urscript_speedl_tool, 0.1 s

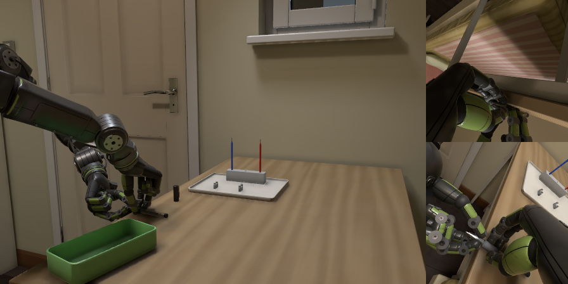R -183 303 858, 0 100 1, 43 -1 90, 6, tips 16 36 124, 24 57 124, 7 56 125, -10 43 56, -22 42 51. L -215 309 876, 87 -1 -49, 33 -71 62, 1, tips 16 -38 124, 24 -54 126, 6 -54 125, -10 -43 58, -22 -41 52. Base. Camera 317, 0 17 99, 100 2 0

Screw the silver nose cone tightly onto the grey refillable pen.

speedl(in_tool([0.000, 0.000, 0.000, 0.00, 0.00, 0.00]), a=5) # right
rq_move(255) # right
set_thumb([0.000, 0.000, 0.000]) # right
set_index([0.000, 0.000, 0.000]) # right
set_middle([0.000, 0.000, 0.000]) # right
set_ring([0.000, 0.000, 0.000]) # right
set_little([0.000, 0.000, 0.000]) # right
speedl(in_tool([0.000, 0.006, 0.002, -0.02, 0.02, 0.92]), a=5) # left
rq_move(255) # left
set_thumb([0.000, 0.000, 0.000]) # left
set_index([0.000, 0.000, 0.000]) # left
set_middle([0.000, 0.000, 0.000]) # left
set_ring([0.000, 0.000, 0.000]) # left
set_little([0.000, 0.000, 0.000]) # left
set_base([0.000, 0.000, 0.00])
